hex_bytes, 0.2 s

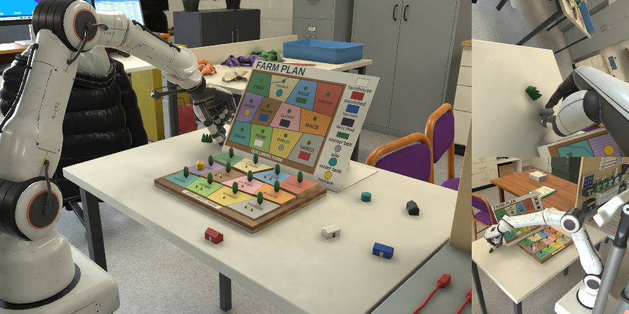R -52 458 1385, 35 93 -10, 27 0 96, 2, tips 21 51 177, 23 85 178, 8 62 103, -14 57 91, -30 56 82. Base. Camera 1284, 0 35 93, 100 1 0

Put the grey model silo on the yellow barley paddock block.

7ED7FF7D3800800800FFA7FD81D7F98067F28048058057DF8018067DF7FF80E7E6800800800
